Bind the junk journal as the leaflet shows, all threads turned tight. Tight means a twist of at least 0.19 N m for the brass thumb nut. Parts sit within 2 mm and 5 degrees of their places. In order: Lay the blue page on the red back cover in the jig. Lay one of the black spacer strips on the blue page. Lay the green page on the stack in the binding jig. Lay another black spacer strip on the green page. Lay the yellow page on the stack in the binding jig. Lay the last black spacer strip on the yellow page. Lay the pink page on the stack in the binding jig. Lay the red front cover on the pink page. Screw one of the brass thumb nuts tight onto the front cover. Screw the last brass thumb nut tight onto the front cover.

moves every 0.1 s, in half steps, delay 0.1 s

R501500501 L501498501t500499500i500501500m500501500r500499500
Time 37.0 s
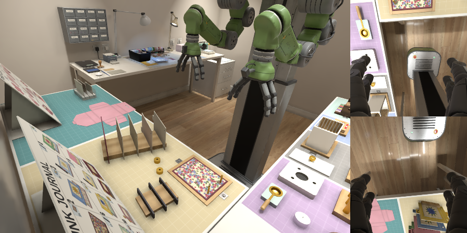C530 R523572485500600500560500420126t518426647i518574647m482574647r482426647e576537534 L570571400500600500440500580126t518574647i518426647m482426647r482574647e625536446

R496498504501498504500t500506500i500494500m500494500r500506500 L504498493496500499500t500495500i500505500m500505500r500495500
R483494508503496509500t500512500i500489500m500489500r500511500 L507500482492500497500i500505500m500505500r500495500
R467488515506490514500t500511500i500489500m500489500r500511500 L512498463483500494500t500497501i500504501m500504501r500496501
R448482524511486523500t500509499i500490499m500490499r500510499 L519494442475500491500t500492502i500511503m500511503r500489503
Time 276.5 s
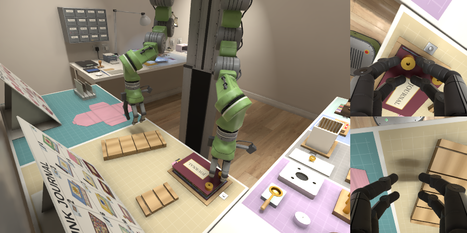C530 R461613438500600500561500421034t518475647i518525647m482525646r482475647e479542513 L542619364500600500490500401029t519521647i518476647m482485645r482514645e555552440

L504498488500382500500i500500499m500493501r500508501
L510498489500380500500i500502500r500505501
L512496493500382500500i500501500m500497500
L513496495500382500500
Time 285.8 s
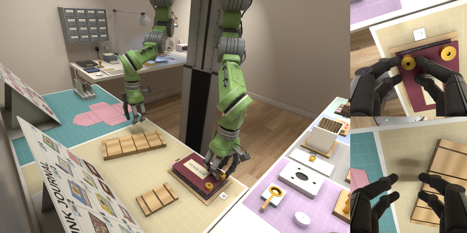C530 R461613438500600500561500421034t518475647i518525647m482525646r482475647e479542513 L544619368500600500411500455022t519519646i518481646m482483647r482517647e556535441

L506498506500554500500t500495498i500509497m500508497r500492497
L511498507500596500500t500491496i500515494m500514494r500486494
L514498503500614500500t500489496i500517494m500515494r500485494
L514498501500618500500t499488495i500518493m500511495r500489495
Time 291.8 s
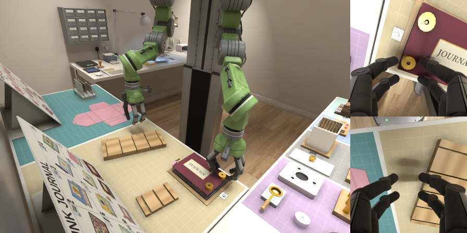C530 R461613438500600500561500421034t518475647i518525647m482525646r482475647e479542513 L546620368500600500403500526035t518525646i518474646m482476646r482525646e557538442

L484498500500390500500t500496500i500509500r500496500e495500496
L490498499500428500500t500496500i500504500m500504500r500496500e497500495
L496498500500470500500t500496500i500499500m500504500r500496500e499500498
L499498503500496500500i500499500m500504500r500496500
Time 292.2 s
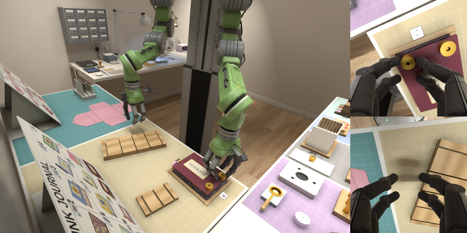C530 R461613438500600500561500421034t518475647i518525647m482525646r482475647e479542513 L544620368500600500407500463023t518519646i518480647m482480646r482520646e556538441

L502498503500512500500t500499500i500504499
L508498505498552501500t500496498i500511497m500507497r500492497
L513498506498594501500
L515498505500614500500t500495498i500510497m500505498
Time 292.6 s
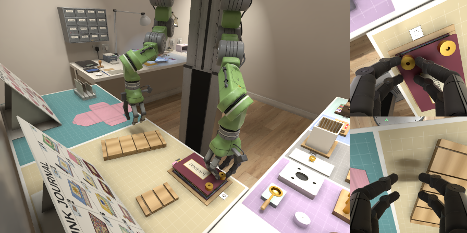C530 R461613438500600500561500421034t518475647i518525647m482525646r482475647e479542513 L545620368500600500401500487020t519517646i518481646m482486645r482514645e557539443

L514498501500616500500t500493497i500511496m500504498r500496498
L514498496500616500500t500491496i500513495m500505498r500495498
L513498495499616498500i500515495m500506498r500494498
L511496491499618498500t500489496i500516494m500506498r500494498
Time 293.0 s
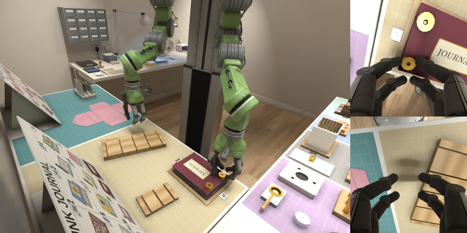C530 R461613438500600500561500421034t518475647i518525647m482525646r482475647e479542513 L548620367500600500425500566019t519517646i518482646m482492642r482508642e557541442

L507496489500618500500t500488496i500518493m500506498r500494498
L504496488500616500500t500488495
L502496487498618501500t500486495i500520492m500507497r500493497
L499496487498618501500i500519493
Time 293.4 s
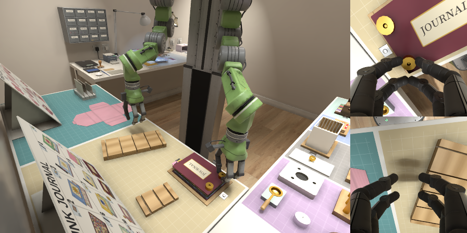C530 R461613438500600500561500421034t518475647i518525647m482525646r482475647e479542513 L549620364500600500502500600018t519517646i518483646m482494642r482506642e558543440

L496496489500618500500
L494496490500616500500t499487495i500518493m500506498r500494498
L489498490500616500500t499489496i500517494m500504499r500496499
L489498493498616501500t499490496i501516494m500503499r500497499
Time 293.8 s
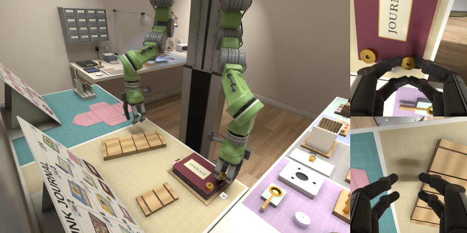C530 R461613438500600500561500421034t518475647i518525647m482525646r482475647e479542513 L548620362500600500578500563018t519516646i518482646m482494642r482506642e557545437

L485496495498618501500t500491497i501514495m500502499r500499499
L485496498499616498500t500492497i501512496m500500501r500501500
L484498500499616498500t500493497i501511496m500499500
L486498504498616501500t499493498i501510497m500498501r500501501
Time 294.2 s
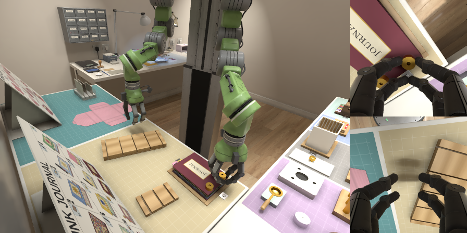C530 R461612438500600500561500421034t518475647i518525647m482525646r482475647e479542513 L545620361500600500598500482019t519517646i518482647m482493643r482508643e556547436

L486496508498618501500t499494498i501510497r500502501
L487496510500618500500t499493497i501512496r500501500
L489498513500616500500t500494498i501511496
L493498516500616500500i501511496m500499500r500501500
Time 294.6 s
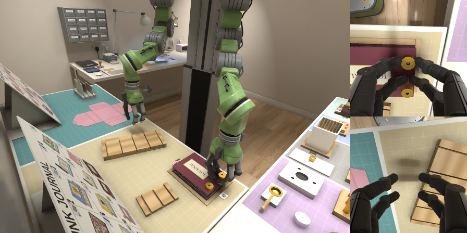C530 R461613438500600500561500421034t518475647i518525647m482525646r482475647e479542513 L543620362500600500550500413019t518517646i518481647m482492644r482509643e555550438

L496498516500616500500
L499498517500618500500
L501498518500610500500
L502498511500568500500t499493498i501512496m500501500r500499500
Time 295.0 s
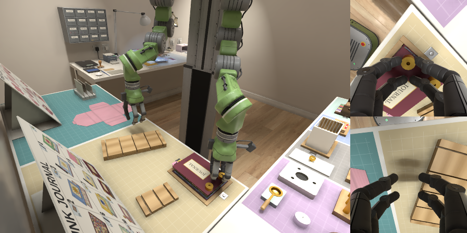C530 R461613438500600500561500421034t518475647i518525647m482525646r482475647e479542513 L542620365500600500466500406019t519516646i518481647m482491644r482509643e556553442

L499498505500524500500
hold
Lt500495498i501510497m500499500r500501500e499510503
Lt500497499i501508498m500497501r500503501
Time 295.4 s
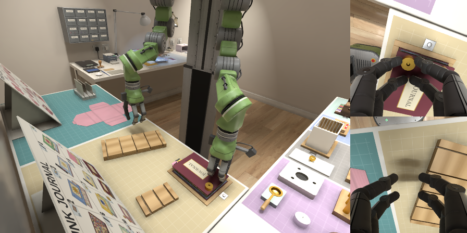C530 R461613438500600500561500421034t518475647i518525647m482525646r482475647e479542513 L542620366500600500448500414018t519516646i518482647m482492644r482509643e556553442

Lt499498499i501507498m500496501r500504501
L499498503498502501500t499498499i501505498m500498501r500502501
L499498503500504500500t500499500i500502500m500501500r500499500
L499498503500504500500t501500500i500499500m500502499r500498499
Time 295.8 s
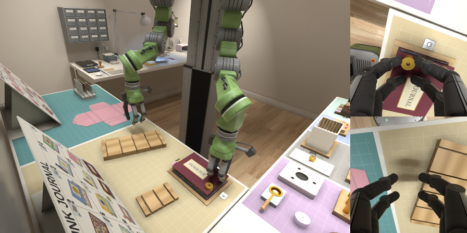C530 R461613438500600500561500421034t518475647i518525647m482525646r482475647e479542513 L542620366500600500447500415019t519517646i518481647m482489645r482512644e556554442

L498498504500500500500t500501500m500501499r500499499
L498498501500488500500t500502500i500499500m500499500r500501500
L498498497500450500500t500503499i500498499m500497500r500503500
L497498490500410500500t500505500i500495500m500492501r500507501
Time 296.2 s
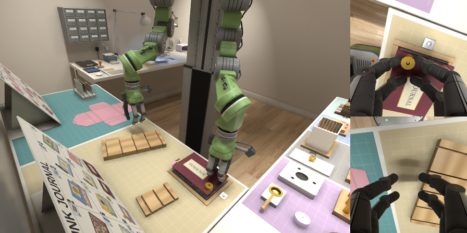C530 R461613438500600500561500421034t518475647i518525647m482525646r482475647e479542513 L542620366500600500453500412023t519518647i518479647m482490644r482511644e555553441

L498498489500392500500t500506500i500494500m500489502r500511502
L502496487500388500500i500497500m500490502r500510502
L506496490500388500500t499502500m500493502r500507502
L507496489500388500500t499501500m500496501r500504501
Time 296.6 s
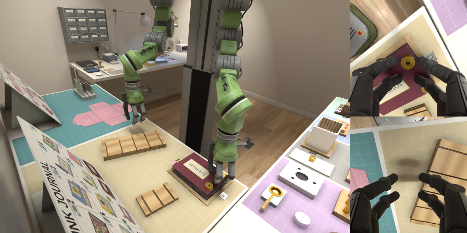C530 R461613438500600500561500421034t518475647i518525647m482525646r482475647e479542513 L542620363500600500530500405034t519524646i518474647m482479646r482521645e555550438

L511496491500388500500m500497501r500503501
L512496493500388500500m500498500e503492493
L513496499500388500500e502496496
L514496501500388500500
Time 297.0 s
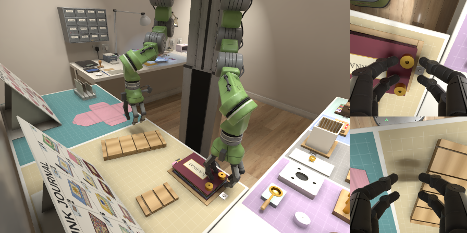C530 R461613438500600500561500421034t518475647i518525647m482525646r482475647e479542513 L544619361500600500591501458034t518525647i518475647m482475647r482525647e556548437

L514496503500388500500
L515498505500388500500
L514496508499388498500
L512496512500388500500
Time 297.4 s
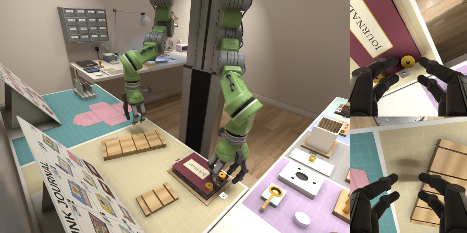C530 R461613438500600500561500421034t518475647i518525647m482525646r482475647e479542513 L547619361500600500592500539034t518525647i518475647m482475646r482525647e557546437

L508496514500388500500
L506498515500396500500
L503498510500434500500
L501498506500476500500
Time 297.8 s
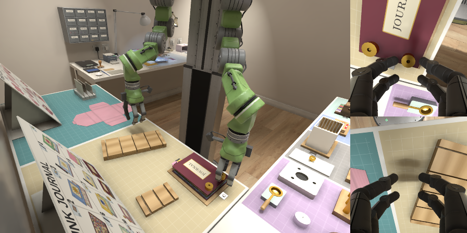C530 R461613438500600500561500421034t518475647i518525647m482525646r482475647e479542513 L549619363500600500539500592034t518525647i518475647m482475646r482525647e558544439

hold
hold
L500498500
L502496499
hold
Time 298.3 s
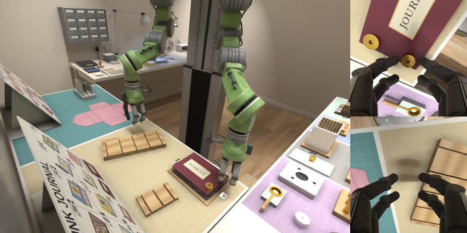C530 R461613438500600500561500421034t518475647i518525647m482525646r482475647e479542513 L549619363500600500534500594034t518525647i518475647m482475646r482525647e558544439

hold
Lt500497500i500503500m500502500r500497500
Lt500495500i500505500m500505500r500495500
Li500505500r500495500
Lt500495500i500505500m500505500r500495500
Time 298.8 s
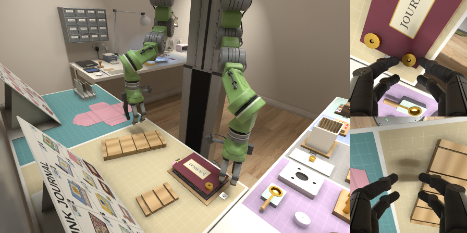C530 R461613438500600500561500421034t518475647i518525647m482525646r482475647e479542513 L550618363500600500535500594027t518521646i518478647m482478646r482522647e558544439

Lt500495500i500505500m500505500r500495500
Lt500495500i500505500m500505500r500495500
Lt500501500i500502500m500505500r500495500
Lt500501500i500500499m500505500r500495500
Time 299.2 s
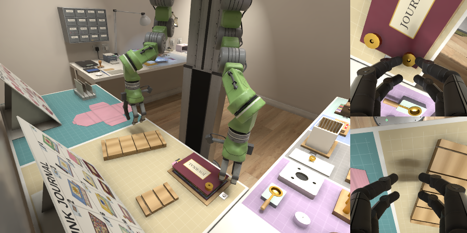C530 R461613438500600500561500421034t518475647i518525647m482525646r482475647e479542513 L550618363500600500535500594020t518518647i518482647m482484646r482516647e558544439

Lm500505500r500495500
Lm500505500r500495500
Lm500505500r500495500
Lm500505500r500495500
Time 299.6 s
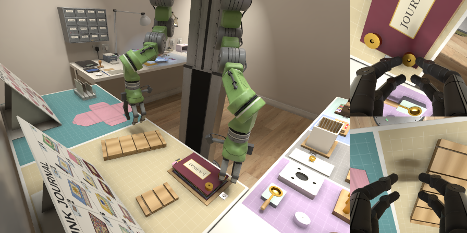C530 R461613438500600500561500421034t518475647i518525647m482525646r482475647e479542513 L550618363500600500535500594022t518519647i518481646m482489647r482510647e558544439

Lm500505500r500495500
Lt500494498i500506498m500506497r500493497
Lt500493498i500509498m500507496r500492496
Lt500493498i500509498m500508496r500492496
hold
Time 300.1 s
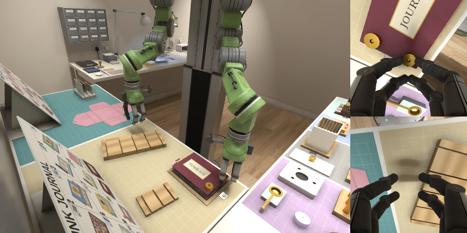C530 R461613438500600500561500421034t518475647i518525647m482525646r482475647e479542513 L550618363500600500535500594017t518517646i518483646m482493646r482505646e558544439

Lt500494498
hold
L500502500500506500500i500506498m500508497r500492497
L499502498500532500500t500496499i500507498m500510496r500490496
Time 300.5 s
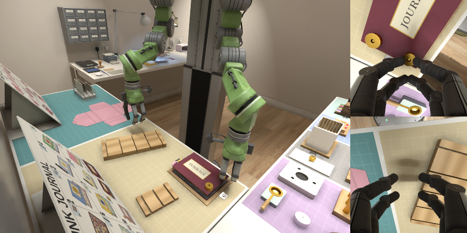C530 R461613438500600500561500421034t518475647i518525647m482525646r482475647e479542513 L550618363500600500535500594010t518513645i518487645m482493646r482505646e558543439

L495502496500562500500t500495499i500508497m500511495r500489495
L493502492500578500500t500494498i500509496m500512494r500488494
L491502493499578498500i500510496m500514494r500487494
L495502499499550498500t499493497i500511495m500515493r500485492
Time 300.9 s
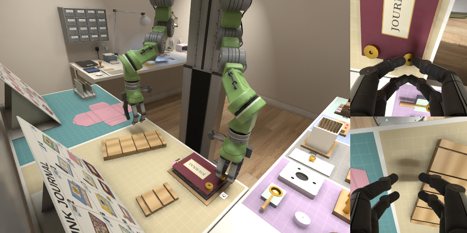C530 R461613438500600500561500421034t518475647i518525647m482525646r482475647e479542513 L548618361499600500572500570009t519512645i518487645m482494646r482505646e557544437

L498502501t499492497i500512495m500516493r500484492
L501502502500504500500t499491496i500514494m500517491r500483491
Li500515493m500518490r500482490
L499504503500508500500t499489495i500516492m500519489r500481489
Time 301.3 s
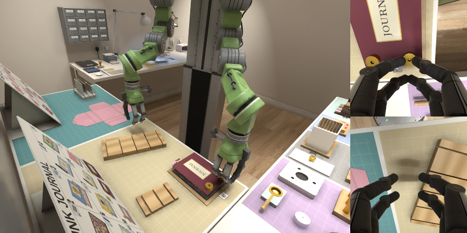C530 R461613438500600500561500421034t518475647i518525647m482525646r482475647e479542513 L548618360500600500581500558009t519512645i518487645m482494646r482505646e557544436

L493502500500546500500i500517492m500520489r500479489
L489502497500578500500t499488494i500519491m500521488r500478488
L491502501500560500500t499487494i500520491m500522488r500477487
L497502502499526498500t499486494i500521490m500523487r500476486
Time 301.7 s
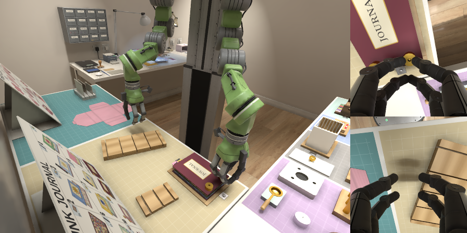C530 R461613438500600500561500421034t518475647i518525647m482525646r482475647e479542513 L546618360500600501597500525009t519512645i518487645m482495646r482505646e556545435

Lt499485493i500522489m500524486r500475485
Lt499484492i500523488m500526485r500474484
L499502503498508501500t499483492i500524487m500527484r500473483
L494502501498546501500t499482491i500526486m500528483r500472482
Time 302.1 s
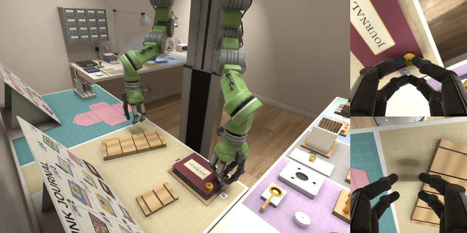C530 R461613438500600500561500421034t518475647i518525647m482525646r482475647e479542513 L546618360500600500598500522009t519512645i518487645m482495645r482505646e556545436

L488502503500580500500i500527485m500528482r500471481
L490502503500562500500t499481490i500528484m500529481r500470480
L497502502500526500500t498480489i500529483m500530480r500469479
Lt498479489i500530482m500531479r500468478
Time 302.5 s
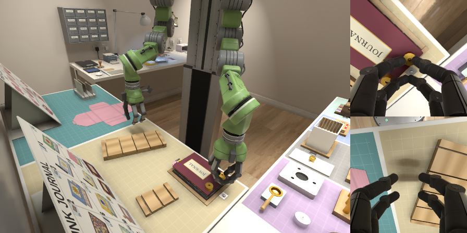C530 R461613438500600500561500421034t518475647i518525647m482525646r482475647e479542513 L544618360500600500599500484009t520512645i518487645m482495645r482505646e556546436

Lt498478488i500531481m500532478r500467477
L499502503500506500500i500532481m500533477r500466476
L496502505500530500500t498477487i500533480m500534476r500465475
L494502506498550501500t498476487i500534479m500535475r500464474
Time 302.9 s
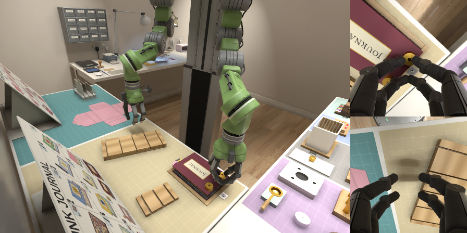C530 R461612438500600500561500421034t518475647i518525647m482525646r482475647e479542513 L544618360500600500598500480009t520512645i518487645m482495645r482504646e556546435

L494502506498540501500t498475486i500535478m500536474r500464473
L499504505500518500500t498475485i500536476m500537473r500463472
hold
hold
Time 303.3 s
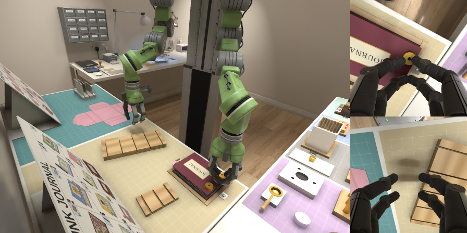C530 R461613438500600500561500421034t518475647i518525647m482525646r482475647e479542513 L543618360500600500591500459009t520512645i518487645m482495645r482504646e555547436

L497502507500530500500
L493502509500554500500
L495502508499542498500
hold
